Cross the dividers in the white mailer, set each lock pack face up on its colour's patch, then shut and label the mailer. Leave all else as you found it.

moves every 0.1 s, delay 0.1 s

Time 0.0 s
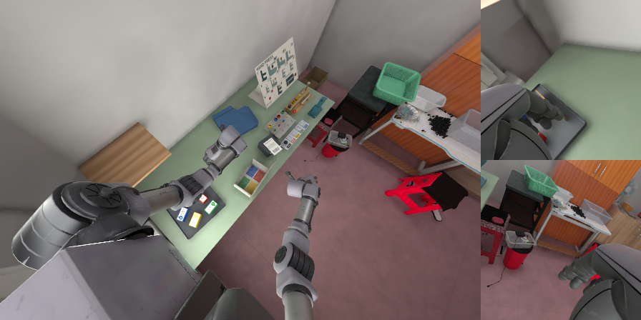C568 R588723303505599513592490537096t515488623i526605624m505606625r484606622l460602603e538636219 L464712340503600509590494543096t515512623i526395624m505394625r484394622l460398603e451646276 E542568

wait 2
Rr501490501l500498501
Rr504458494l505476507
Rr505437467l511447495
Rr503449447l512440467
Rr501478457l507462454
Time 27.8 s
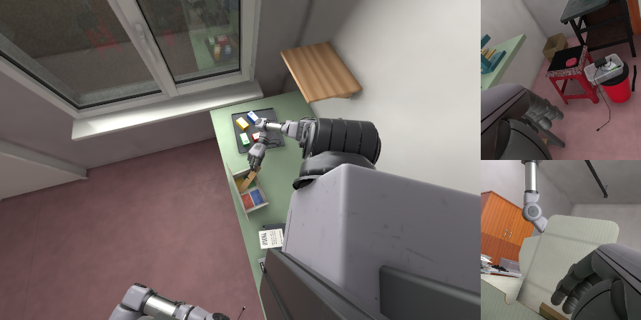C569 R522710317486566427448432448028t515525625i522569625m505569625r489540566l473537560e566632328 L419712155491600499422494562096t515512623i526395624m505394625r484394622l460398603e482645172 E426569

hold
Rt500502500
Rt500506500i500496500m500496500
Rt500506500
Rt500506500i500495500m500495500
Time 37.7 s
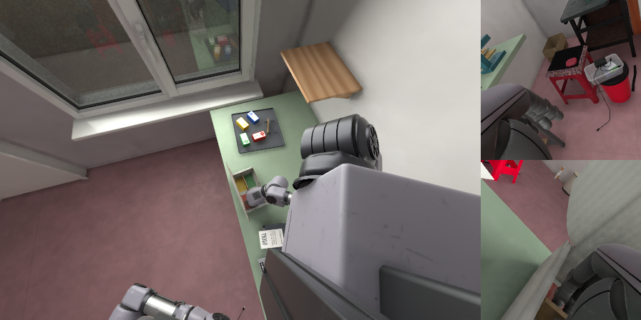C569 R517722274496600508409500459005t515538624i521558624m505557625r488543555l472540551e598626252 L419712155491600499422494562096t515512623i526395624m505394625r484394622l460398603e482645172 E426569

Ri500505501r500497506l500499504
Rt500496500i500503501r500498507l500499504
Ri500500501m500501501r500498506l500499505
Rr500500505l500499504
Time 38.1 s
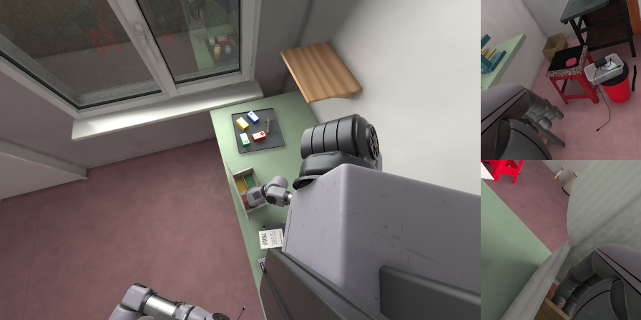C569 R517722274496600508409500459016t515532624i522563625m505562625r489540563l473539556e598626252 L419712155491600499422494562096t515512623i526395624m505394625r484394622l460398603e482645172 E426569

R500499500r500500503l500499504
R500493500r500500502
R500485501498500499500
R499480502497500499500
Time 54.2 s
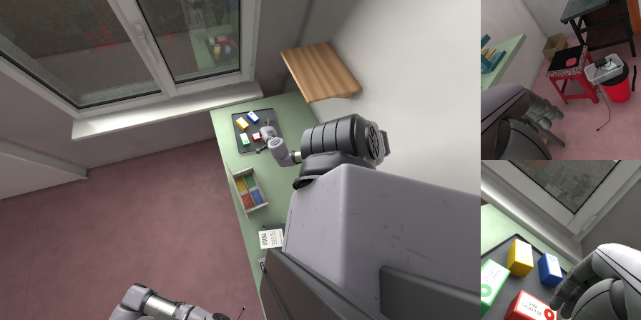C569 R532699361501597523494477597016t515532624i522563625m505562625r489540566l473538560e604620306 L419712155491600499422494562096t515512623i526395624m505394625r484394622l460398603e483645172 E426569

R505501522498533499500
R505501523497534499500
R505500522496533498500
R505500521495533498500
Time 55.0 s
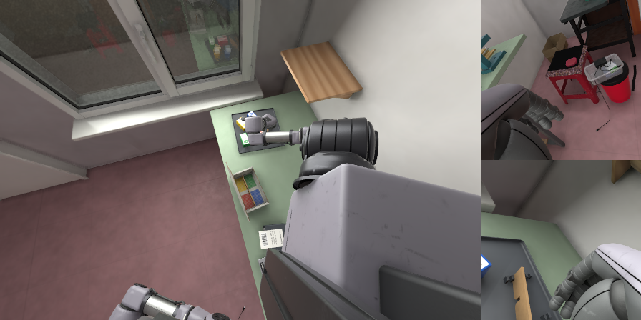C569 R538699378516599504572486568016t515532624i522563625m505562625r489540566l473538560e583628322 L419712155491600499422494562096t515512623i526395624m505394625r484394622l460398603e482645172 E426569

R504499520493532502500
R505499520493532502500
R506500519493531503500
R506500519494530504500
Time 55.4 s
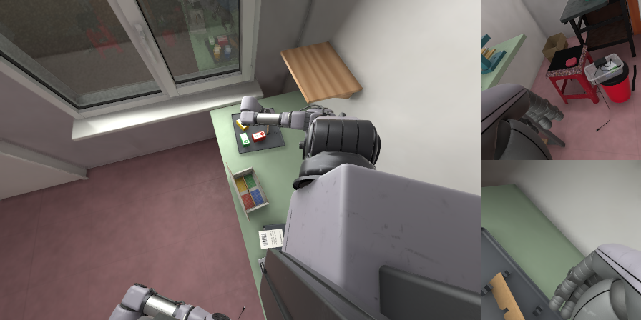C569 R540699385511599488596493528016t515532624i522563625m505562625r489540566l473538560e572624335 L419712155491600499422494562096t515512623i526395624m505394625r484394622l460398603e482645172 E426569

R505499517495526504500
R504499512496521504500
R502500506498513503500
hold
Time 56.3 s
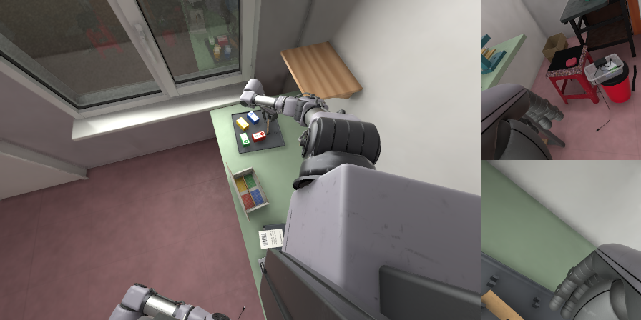C569 R541699392498598480600500491016t515532624i522563625m505562625r489540566l473538560e563619343 L419712155491600499422494562096t515512623i526395624m505394625r484394622l460398603e482645172 E426569

R507525505501500500500
R507531505501501500500
R507531505
R504526504
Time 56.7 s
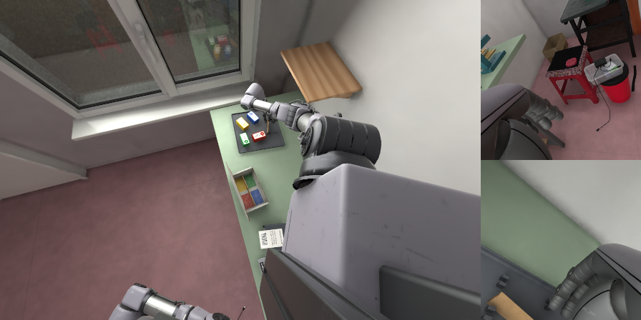C569 R544708394498598480599500490016t515532624i522563625m505562625r489540566l473538560e556625340 L419712155491600499422494562096t515512623i526395624m505394625r484394622l460398603e482645172 E426569

R502522501
R501519500502500499500
R500516500
R499509500
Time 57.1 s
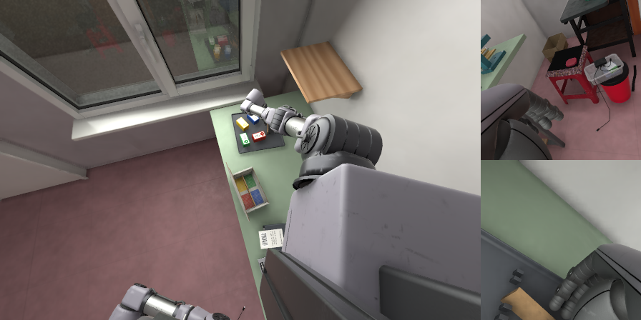C569 R545718394498598481599500489016t515532624i522563625m505562625r489540566l473538560e542628338 L419712155491600499422494562096t515512623i526395624m505394625r484394622l460398603e482645172 E426569

R499503500500500500500
hold
hold
Rt500501500i500498500m500498500
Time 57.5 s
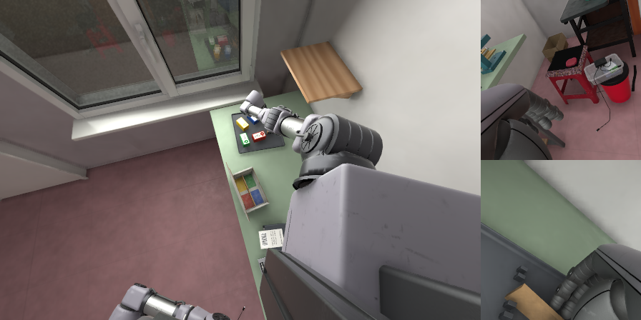C569 R545719394498598481599500489016t515532624i522562625m505562625r489540566l473538560e537628337 L419712155491600499422494562096t515512623i526395624m505394625r484394622l460398603e482645172 E426569

Rt500504500i500495500m500495500
Rm500495500
Rt500504500i499495500m500495500
Rt500504500i499495500m500494500
Ri499495500m500495500
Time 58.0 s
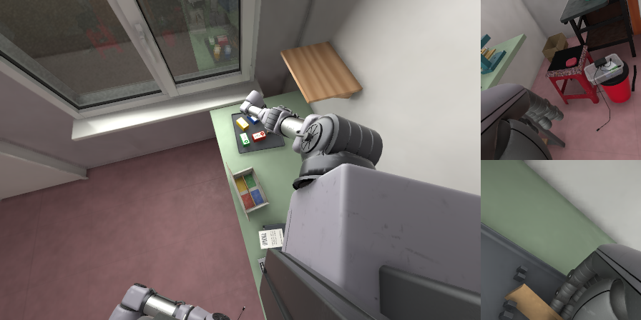C569 R545719394498598481599500489007t515535624i521558625m505557626r489540566l473538560e537628337 L419712155491600499422494562096t515512623i526395624m505394625r484394622l460398603e482645172 E426569

Rt500504501i499494500m500495500
Rt501504499i500497499m500498499
Rt502512496i500495497m500496497r500500498l500500498
Rt502518492i499492495m500493495r500500497
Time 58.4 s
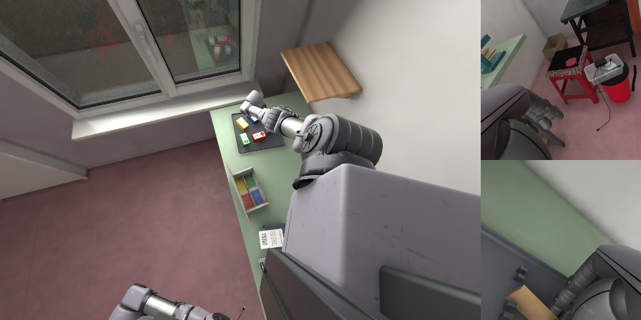C569 R545719394498598481599500489002t515536625i521553626m505553626r489540566l473538559e537628337 L419712155491600499422494562096t515512623i526395624m505394625r484394622l460398603e482645172 E426569

Rt502519492l500500497
Rt502519493i499489496m500490496r500500497
Rt502517494i499488496r500500497l500500498
Rl500500498
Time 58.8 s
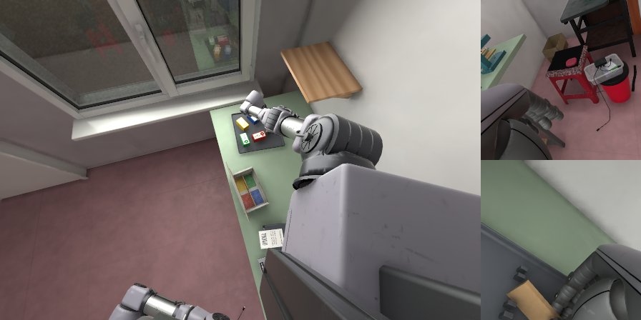C569 R545719394498598481599500489000t515539624i521555626m505553625r489540563l473538557e537628337 L419712155491600499422494562096t515512623i526395624m505394625r484394622l460398603e482645172 E426569

Rt502518493r500500497l500500498
R500499501
R500492501r500501497l500501498
R500483501
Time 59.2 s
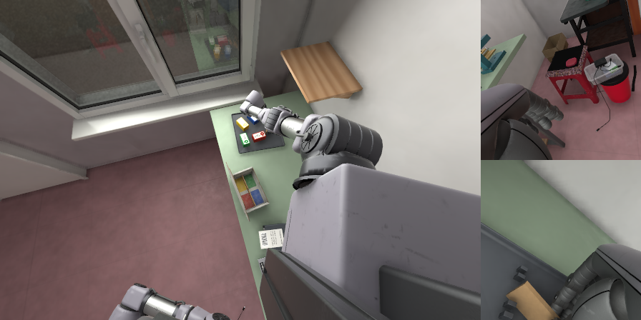C569 R545719394498598481599500489000t515538624i521554626m505552626r489540559l473538554e537628337 L419712155491600499422494562096t515512623i526395624m505394625r484394622l460398603e482645172 E426569

R502474500
R500467499500499500500r500501499l500501498
R497465495501494499500
R494467488501487498500
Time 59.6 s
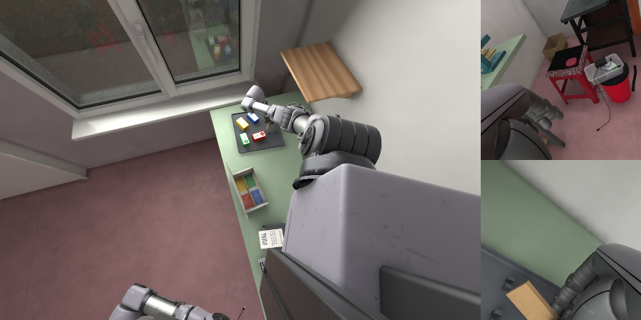C569 R545709394499598482599499490000t515538624i521554626m505552626r488541557l473539552e554626339 L419712155491600499422494562096t515512623i526395624m505394625r484394622l460398603e482645172 E426569

R491478479502479497500r500501499l500501499
R488489473503472496500
R487496470504469495500
R487497471505469496500
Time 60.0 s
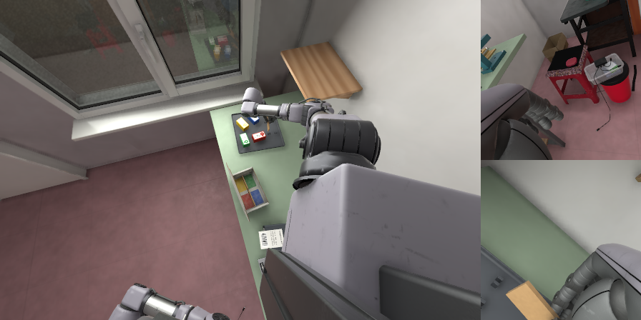C569 R541699386510599488597494524000t515538624i521554626m505552626r488543556l472540551e572623336 L419712155491600499422494562096t515512623i526395624m505394625r484394622l460398603e482645172 E426569

R488497471506469497500
R488497471507468497500
R488498471507469498500
R488497471507469499500
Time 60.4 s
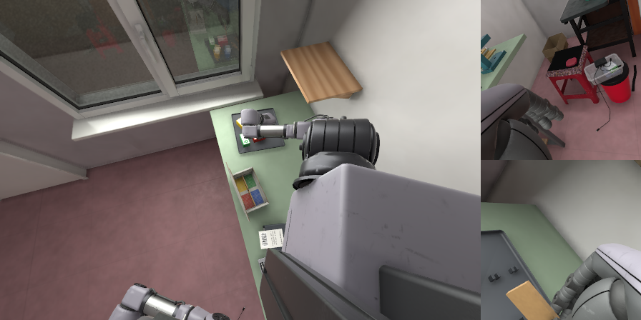C569 R537698376517599501579486559000t515538624i521554626m505552626r488543556l472540551e579629325 L419712155491600499422494562096t515512623i526395624m505394625r484394622l460398603e482645172 E426569

R489497471507468500500
R490497471506467501500
R490498472505468501500
R490498473504468501500
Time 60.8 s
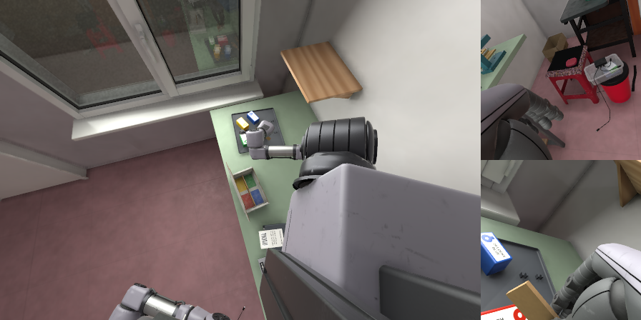C569 R531696363512598519540478589000t515538624i521554626m505552626r488543556l472540551e591632303 L419712155491600499422494562096t515512623i526395624m505394625r484394622l460398603e482645172 E426569

R490498474503468501500
R491499474501467501500
R491499475500467500500
R490499475499466499500
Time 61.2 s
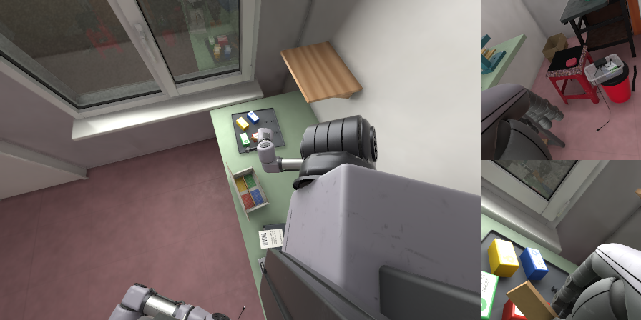C569 R527695352501597525496475597000t515538624i521554626m505552626r488543556l472540551e602626294 L419712155491600499422494562096t515512623i526395624m505394625r484394622l460398603e482645172 E426569

R490500476499467498500
R490501477498468496500
R490501478498468494500
R490501479498468492500
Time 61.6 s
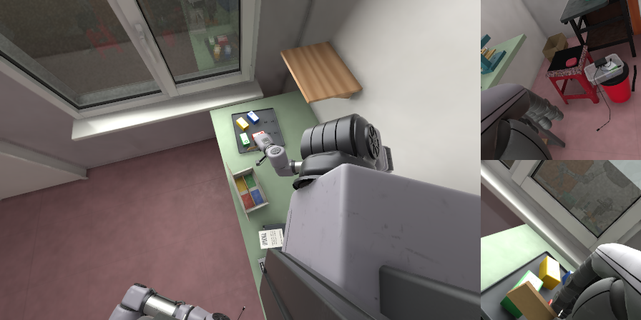C569 R523695344495597523457477587000t515538624i521554626m505552626r488543556l472540551e608620294 L419712155491600499422494562096t515512623i526395624m505394625r484394622l460398603e482645172 E426569

R490502480499468491500
R491503480500469491500
R492502481501469492500
R493502481502469493500
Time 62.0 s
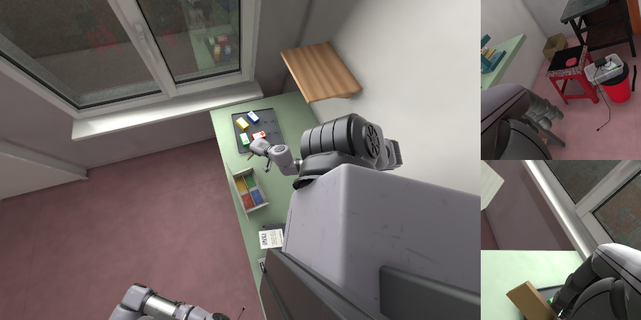C569 R519696335498598521420486558000t515538624i521554626m505552626r488543556l472540551e611616297 L419712155491600499422494562096t515512623i526395624m505394625r484394622l460398603e482645172 E426569

R494501481503468494500
R495501480503468495500
R496501481502467496500
R496501482502468497500
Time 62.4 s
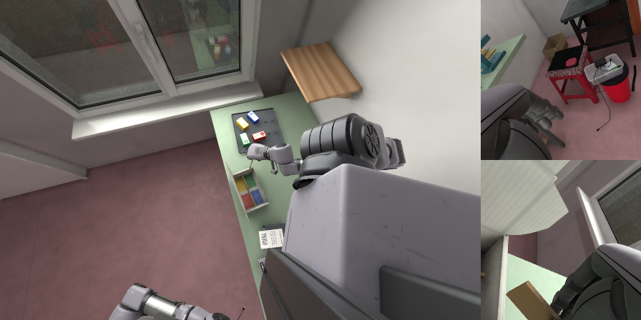C569 R516697327497597523402493516000t515538624i521554626m505552626r488543556l472540551e612614297 L419712155491600499422494562096t515512623i526395624m505394625r484394622l460398603e482645172 E426569

R497501482502468498500
R497501481501468499500
R498500482501467499500
R499500483500468499500
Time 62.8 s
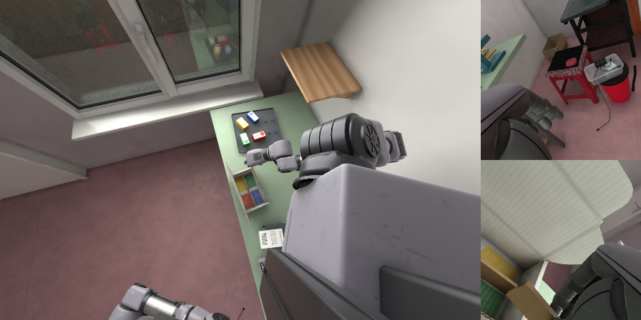C569 R514697318488597523407496464000t515538624i521554626m505552626r488543556l472540551e611611306 L419712155491600499422494562096t515512623i526395624m505394625r484394622l460398603e482645172 E426569

R499501483499468499500
R498500483499467499500
R499500483499467499500
R499500483498467499500
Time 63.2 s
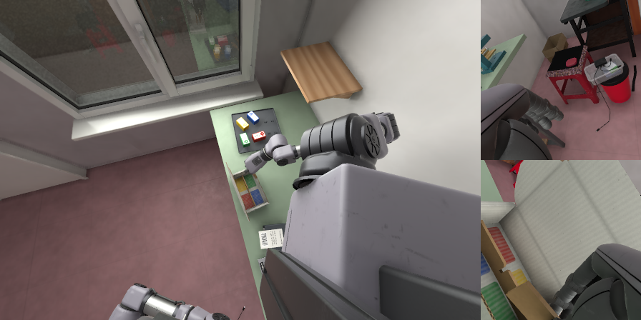C569 R513697311480597516429497430000t515538624i521554626m505552626r488543556l472540551e607608317 L419712155491600499422494562096t515512623i526395624m505394625r484394622l460398603e482645172 E426569

R499500483498467499500
R498500484498468498500
R499501483498468498500
R498501483498468498500
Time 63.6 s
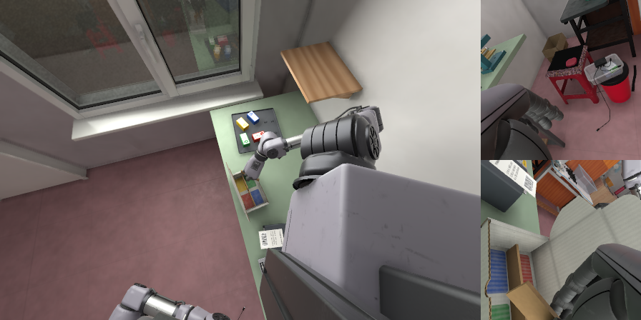C569 R512697302476597502474496403000t515538624i521554626m505552626r488543556l472540551e598615322 L419712155491600499422494562096t515512623i526395624m505394625r484394622l460398603e482645172 E426569

R498500484499467497500
R498501484499468497500
R498504484499469497500
R498508485500471497500
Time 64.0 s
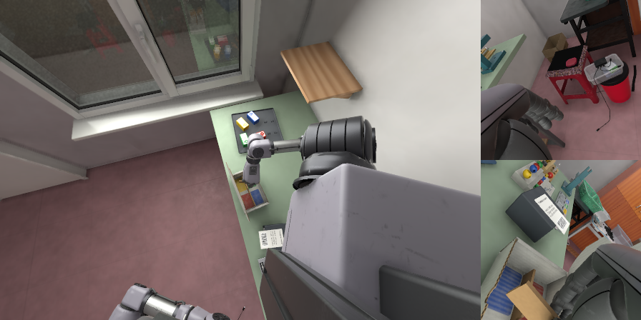C569 R512697294479597490520494402000t515538624i521554626m505552626r488543556l472540551e588632309 L419712155491600499422494562096t515512623i526395624m505394625r484394622l460398603e483645172 E426569

R498515489501478498500
R499520493501486498500
R501515498500493498500
hold
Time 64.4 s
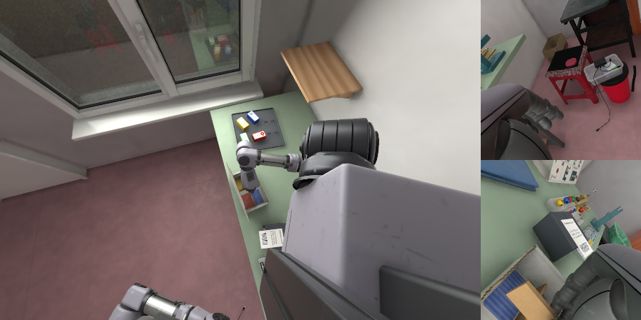C569 R511703290484598485546493411000t515538624i521554626m505552626r488543556l472540551e579642295 L419712155491600499422494562096t515512623i526395624m505394625r484394622l460398603e483645172 E426569

hold
R500500500
hold
R500505500
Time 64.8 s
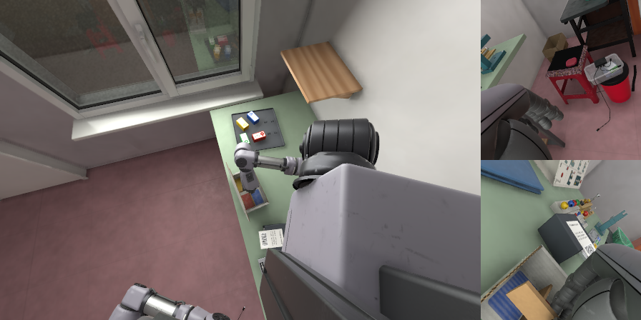C569 R511704290485598484548493412000t515538624i521554626m505552626r488543556l472540551e578643294 L419712155491600499422494562096t515512623i526395624m505394625r484394622l460398603e482645172 E426569

R500510501
R500512501
R500511500499500500500
R500510500
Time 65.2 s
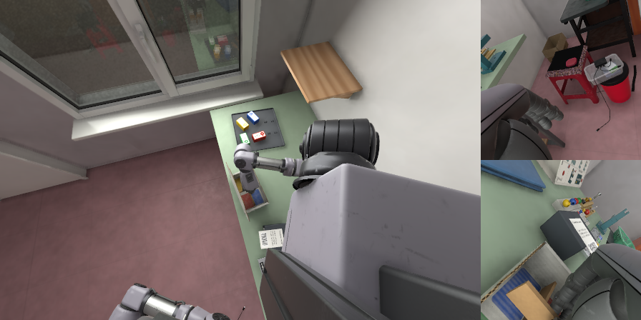C569 R511708290486598484548493412000t515538624i521554626m505552626r488543556l472540551e576644292 L419712155491600499422494562096t515512623i526395624m505394625r484394622l460398603e482645172 E426569

R500508500
R500507500
R500507500
R500507500
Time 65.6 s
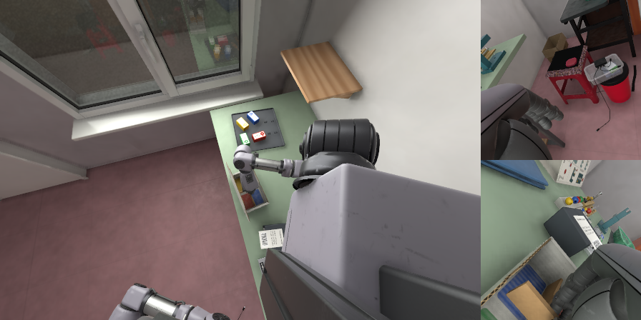C569 R511711290486598483548492412000t515538624i521554626m505552626r488543556l472540551e575644292 L419712155491600499422494562096t515512623i526395624m505394625r484394622l460398603e482645172 E426569

R500508500
R500508500
R500508500
hold
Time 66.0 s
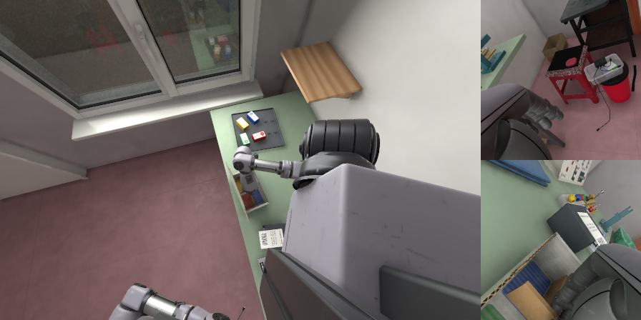C569 R511715290485597483548492412000t515538624i521554626m505552626r488543556l472540551e573645290 L419712155491600499422494562096t515512623i526395624m505394625r484394622l460398603e482645172 E426569

R500502500
hold
hold
Rt500509497i500494498m500496498
R501500500t500499500i500499500m500499500
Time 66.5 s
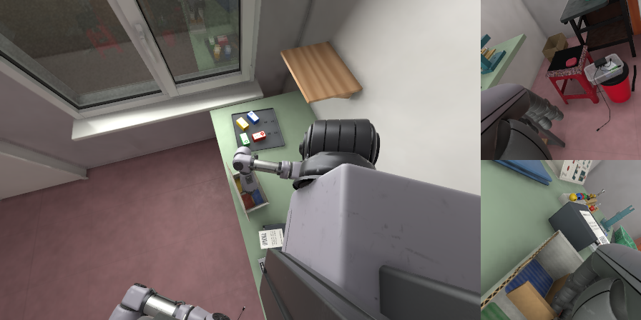C569 R511716290485598483548492412000t515538624i521554626m505552626r488543556l472540551e573645290 L419712155491600499422494562096t515512623i526395624m505394625r484394622l460398603e482645172 E426569

Ri500501500m500501500
R500500500
Rt500500499i500501500m500501500
R500499500t500499500i500501500m500501500
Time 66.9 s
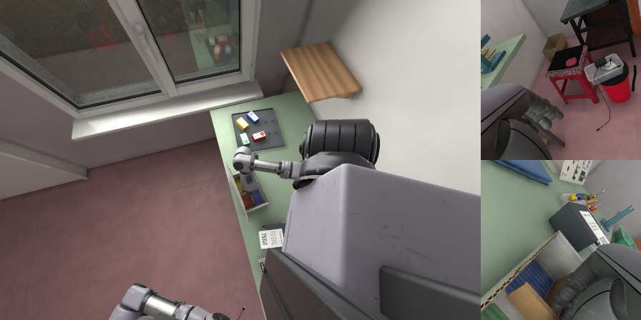C569 R511715290486598483548492412003t515537624i521556626m505554626r488543556l472540551e573645290 L419712155491600499422494562096t515512623i526395624m505394625r484394622l460398603e482645172 E426569

R500495500t500495500i501505499m500505499
R500491500t500493500i501506499m500507499r500498505l500499504
R500489500t500496500r500497506l501497505
R500490500t500499500i500502500m500503500r500498508l501498506
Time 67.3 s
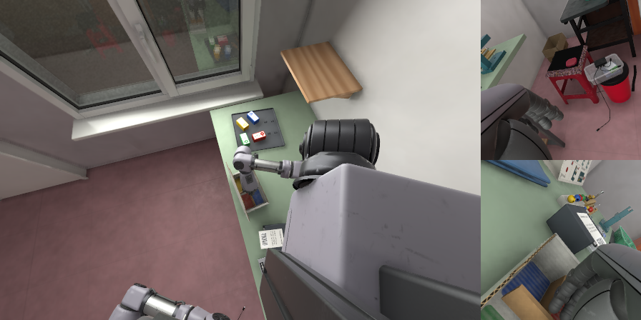C569 R511712290486598483548492412015t515531624i522561625m505560625r489541560l473539554e575644291 L419712155491600499422494562096t515512623i526395624m505394625r484394622l460398603e482645172 E426569

R500493500t500502500l500499505
Rr500500504
R500500500l500500502
hold
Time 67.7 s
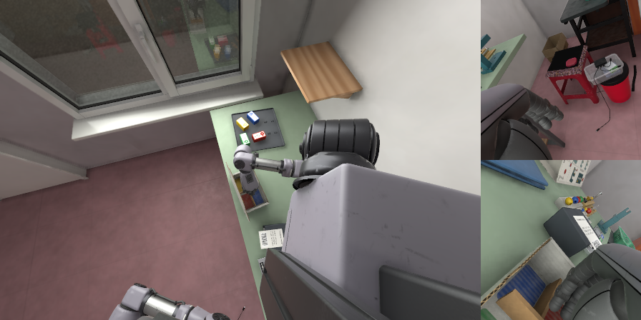C569 R511711290486598483548492412014t515532624i522561625m505561625r489540565l473538559e575644292 L419712155491600499422494562096t515512623i526395624m505394625r484394622l460398603e482645172 E426569

Rt500501500i500499500m500498500
R498500500502503501500t500504500i500496500m500495500
R496500500504507502500i500495500
R496500500505508502500t500504500i500495500m500495500
